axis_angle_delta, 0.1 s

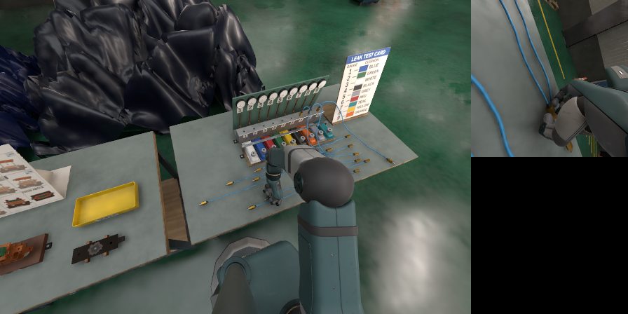R 182 382 796, -40 -1 -92, 19 -98 -8, 5, tips 18 35 105, 18 67 102, 7 44 74. Base. Head 70 60. Camera -37 233 1566, 17 47 -86, 94 -34 0

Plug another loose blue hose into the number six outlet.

position: 0.4 -0.2 -1.1; rotation: 0.86 0.36 0.37 0.9; gripper: 0.0; thumb: 0.2 1.4 -0.8; index: 0.1 -1.3 -0.1; middle: 0.0 0.0 -0.2
base: 0.0 0.0 0.0
